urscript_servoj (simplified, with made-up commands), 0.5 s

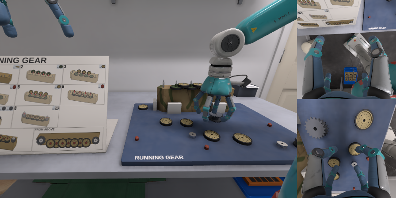R joints 17 109 -43 130 -91 57 123, 270 -463 883, 0 1 -100, -5 100 1, 62, tips 0 -38 123, 38 0 123, 0 38 123, -38 0 123. L joints 110 19 -71 75 -73 97 -10, 415 -52 1112, 0 0 -100, 0 -100 0, 126, tips 0 73 123, 73 0 123, 0 -73 123, -73 0 123. Torso joints 445. Base. Head -43 21. Camera 145 -63 1077, 68 -64 -36, -68 -73 0
right: servoj([0.2937, 1.9081, -0.7432, 2.2708, -1.5950, 0.9958, 2.1439])
right: rq_move(129)
right: set_thumb([0.000, -0.038, 0.123])
right: set_index([0.038, 0.000, 0.123])
right: set_middle([0.000, 0.038, 0.123])
right: set_ring([-0.038, 0.000, 0.123])
left: servoj([1.9134, 0.3330, -1.2305, 1.3045, -1.2755, 1.6851, -0.1725])
left: rq_move(0)
left: set_thumb([0.000, 0.073, 0.123])
left: set_index([0.073, 0.000, 0.123])
left: set_middle([0.000, -0.073, 0.123])
left: set_ring([-0.073, 0.000, 0.123])
set_torso([0.445])
set_base([0.000, 0.000, 0.0000])
set_head([-0.7490, 0.3657])

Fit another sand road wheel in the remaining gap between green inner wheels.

right: servoj([0.2358, 1.8149, -0.7842, 2.3371, -1.7986, 0.9834, 2.3024])
right: set_index([0.037, 0.000, 0.123])
